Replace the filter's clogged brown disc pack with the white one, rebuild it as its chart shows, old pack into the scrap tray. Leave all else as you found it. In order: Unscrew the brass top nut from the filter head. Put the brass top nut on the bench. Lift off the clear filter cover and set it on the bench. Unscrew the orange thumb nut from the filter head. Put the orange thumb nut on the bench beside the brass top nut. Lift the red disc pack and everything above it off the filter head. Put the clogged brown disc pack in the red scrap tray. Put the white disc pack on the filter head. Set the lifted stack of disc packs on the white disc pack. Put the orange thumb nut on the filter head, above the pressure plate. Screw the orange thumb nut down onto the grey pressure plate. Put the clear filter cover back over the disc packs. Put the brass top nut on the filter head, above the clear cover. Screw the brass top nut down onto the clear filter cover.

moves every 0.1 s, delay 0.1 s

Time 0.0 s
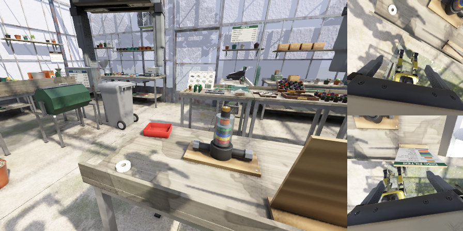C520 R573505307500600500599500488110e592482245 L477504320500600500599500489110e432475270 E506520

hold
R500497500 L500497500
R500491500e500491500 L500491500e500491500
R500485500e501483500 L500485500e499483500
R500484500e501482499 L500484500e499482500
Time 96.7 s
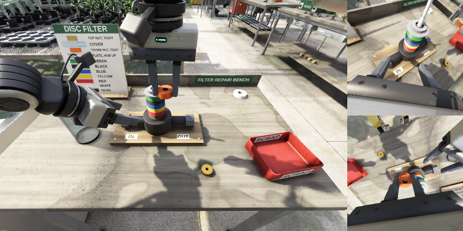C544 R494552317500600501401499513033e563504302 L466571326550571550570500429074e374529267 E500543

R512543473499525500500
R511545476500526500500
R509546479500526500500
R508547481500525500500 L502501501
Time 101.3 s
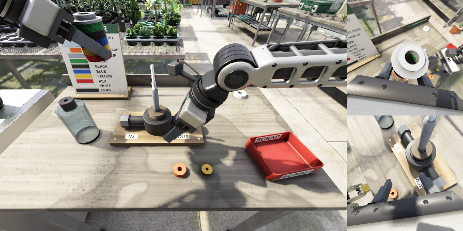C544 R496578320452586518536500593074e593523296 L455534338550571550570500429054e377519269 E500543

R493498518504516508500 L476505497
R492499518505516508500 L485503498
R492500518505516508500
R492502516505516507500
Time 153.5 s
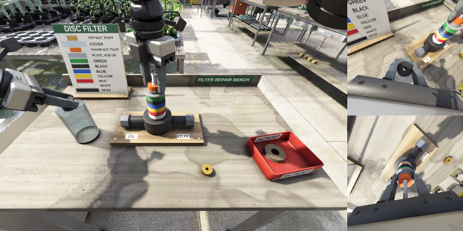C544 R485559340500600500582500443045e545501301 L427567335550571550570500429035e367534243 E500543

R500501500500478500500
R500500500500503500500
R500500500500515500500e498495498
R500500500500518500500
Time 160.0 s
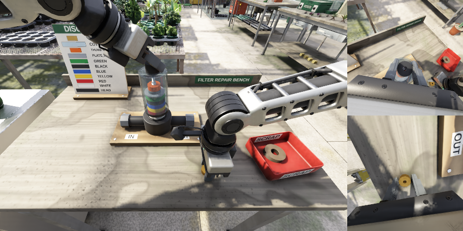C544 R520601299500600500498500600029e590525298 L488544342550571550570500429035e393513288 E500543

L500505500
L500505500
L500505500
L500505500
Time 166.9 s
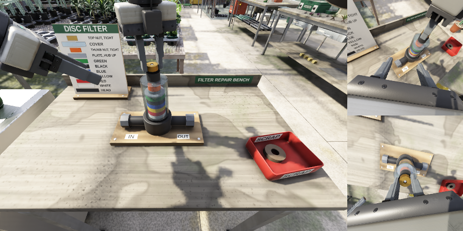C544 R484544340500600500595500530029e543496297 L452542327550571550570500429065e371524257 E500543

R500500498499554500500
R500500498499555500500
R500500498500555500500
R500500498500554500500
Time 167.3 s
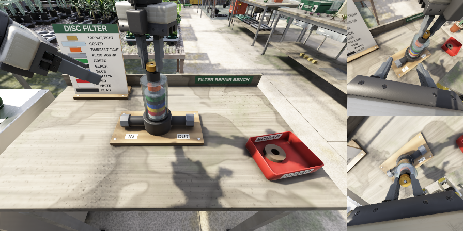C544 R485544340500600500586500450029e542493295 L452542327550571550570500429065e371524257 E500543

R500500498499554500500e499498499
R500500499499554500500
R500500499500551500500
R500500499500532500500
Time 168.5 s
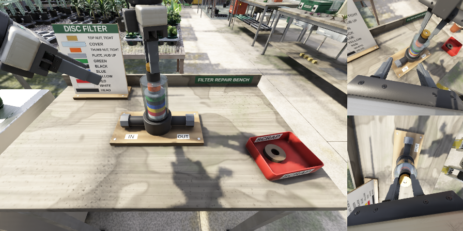C544 R485545339500600500546500411029e542494296 L452542327550571550570500429065e371524257 E500543

R500500499500444500500
R500500499500445500500e502507505
R500501500500446500500
R500500500500446500500e501506504
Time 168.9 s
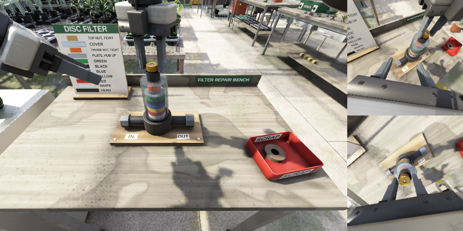C544 R485545339500600500597500475039e543497298 L452542327550571550570500429065e371524257 E500543

R500500501500446500500
R500500501500445500500
R500500500500445500500e501505503
R500500500500446500500
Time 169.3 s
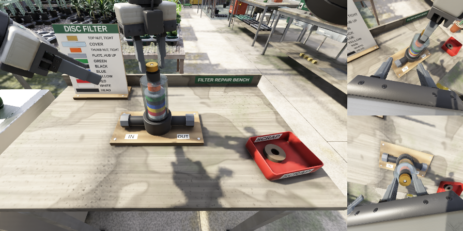C544 R484545339500600500584500555039e544500300 L452542327550571550570500429065e371524257 E500543

R500500500500446500500
R500501501500446500500e501505502
R500500500500446500500
R500499499500445500500
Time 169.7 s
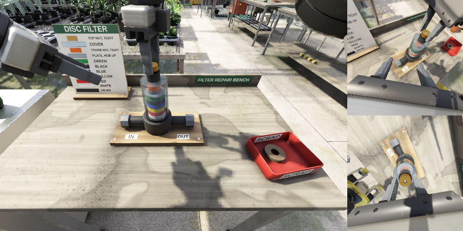C544 R485545339500600500516500599039e544503301 L452542327550571550570500429065e371524257 E500543

R500500500501445500500e501505502
R500501501501446500500
R500500500500446500500
R500500500500446500500e500504502
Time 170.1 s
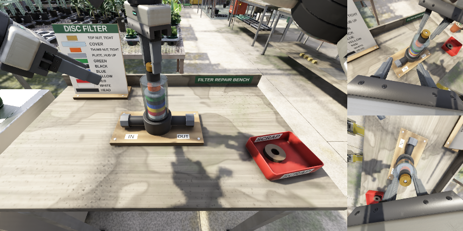C544 R484544339500600501438500578039e545505302 L452542327550571550570500429065e371524257 E500543

R500500500500446500500
R500500500500445500500
R500500500500445500500e500503501
R500500500500446500500
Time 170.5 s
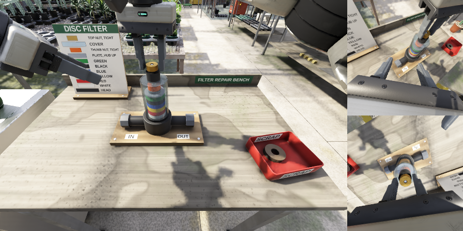C544 R484545339500600500400500506039e545508304 L452541327550571550570500429065e371524257 E500543

R500500500500453500481
R500500500500492500500e500499500
R500500501500533500500
R500500500500551500500
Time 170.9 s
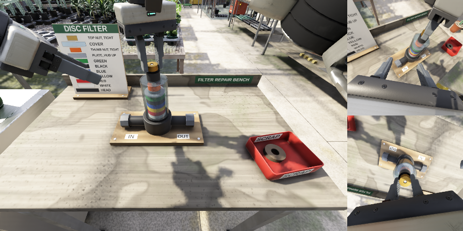C544 R484544339500600500411500455028e544508304 L452541327550571550570500429065e371524257 E500543

R500500500500555500500e501495498
R500500500500555500490
R500500501500555500500
R501500500500555500500e500494498
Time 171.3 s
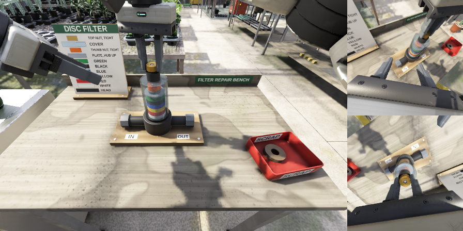C544 R484545339500600500406500533027e545507303 L452542327550571550570500429065e371524257 E500543

R501500500500555500500
R501500500500555500500
R501500500500555500500e499493498
R501500500500555500500
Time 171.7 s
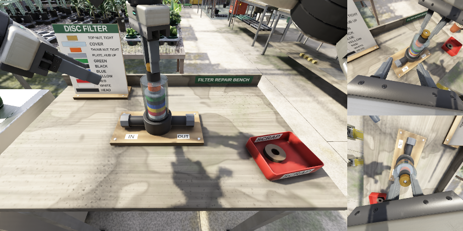C544 R484545339500600500462500592027e545505302 L452542327550571550570500429065e371524257 E500543

R501500500500555500500e499493497
R501500500500555500500
R501500500500555500500
R501500499500555500500e499492496
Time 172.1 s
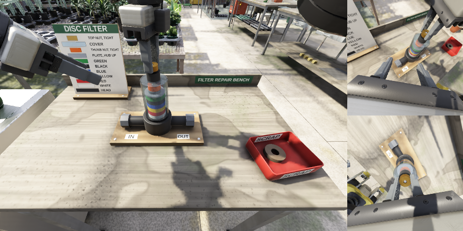C544 R484545339500600500543500590027e544502301 L452542327550571550570500429065e371524257 E500543

R501500499499555500500
R501500499499555500500
R501500499500555500500e499492496
R500500499500554500500
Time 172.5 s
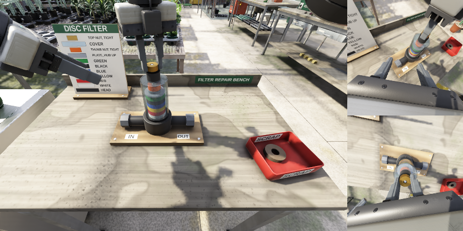C544 R484545340500600500596500528027e544499299 L452542327550571550570500429065e371524257 E500543

R500500499499554500500e498492495
R500500499500555500500
R500500499500555500500
R500500499500555500500e497492494
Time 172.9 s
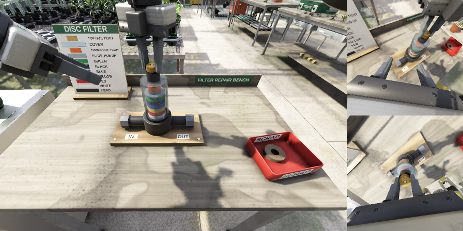C544 R484545340500600500585500447027e543496297 L452542327550571550570500429065e371524257 E500543

R500500499500555500500
R500500499500555500500e496492494
R500500499500551500500
R500500499500531500500
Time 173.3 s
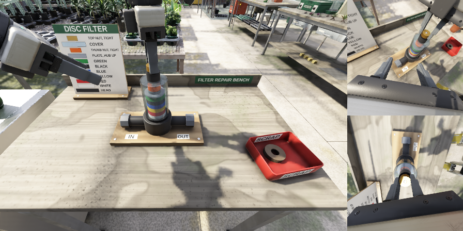C544 R485545339500600500517500402027e541492295 L452542327550571550570500429065e371524257 E500543

R500500500500510500500
hold
R500500500500500500500
R500500500500496500512
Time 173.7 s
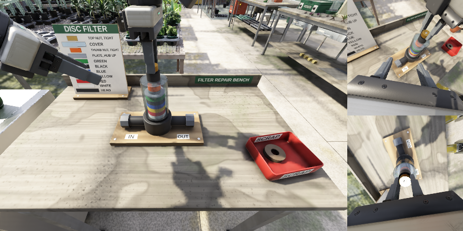C544 R485545339500600500490500401027e541492294 L452542327550571550570500429065e371524257 E500543

R500500500500477500500e501502501
R500500500500456500500
R500500500500447500500e503507506
R500501500500446500500
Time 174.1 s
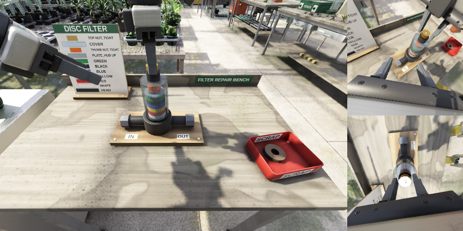C544 R484545339500600500524500403039e542493295 L452542327550571550570500429065e371524257 E500543

R500500500500445500500e503507505
R500500500500445500500
R500500500500446500500e502507505
R500501500500445500500
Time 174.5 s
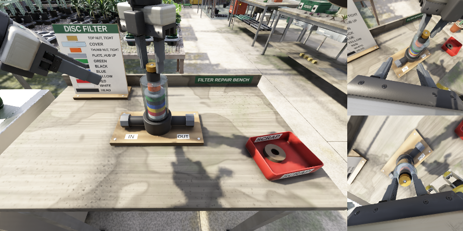C544 R484545339500600500588500453039e543496298 L452542327550571550570500429065e371524257 E500543

R500500500500445500500e501506504
R500500500500445500500
R500499500500445500500
R500500500500446500500e501506503
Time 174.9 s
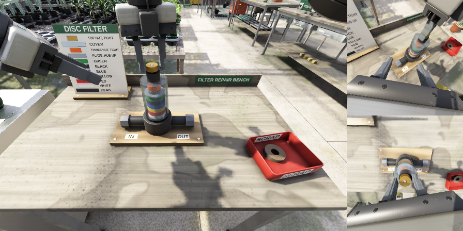C544 R484545339500600500594500534039e544499300 L452542327550571550570500429065e371524257 E500543

R500500500500446500500
R500500500500445500500e500505503
R500501501500445500500
R501500501500445500500
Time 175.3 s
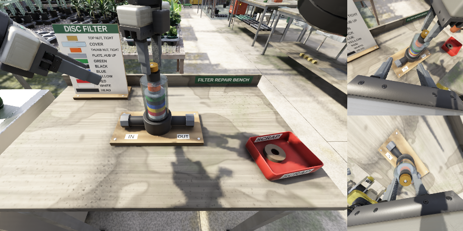C544 R484545339500600500537500593039e545502301 L452542327550571550570500429065e371524257 E500543

R500500500500445500500e501504501
R500500500501446500500
R500500499501446500500
R500500500500445500500e500505502
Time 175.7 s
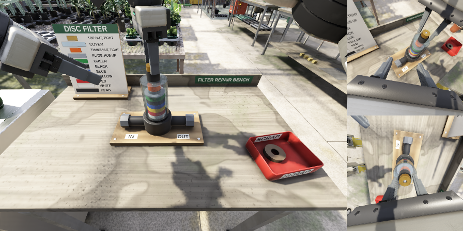C544 R484545339500600500456500590039e545505302 L452542327550571550570500429065e371524257 E500543

R500500500500445500500
R499500500500445500500
R500500500500445500500e499503502
R500500500500445500500
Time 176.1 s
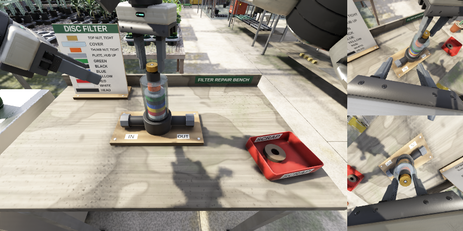C544 R484545339500600500404500528039e545507303 L452542327550571550570500429065e371524257 E500543

R500500500501446500500
R500501500500453500481
R500500500500492500500e500499499
R500500500500533500500
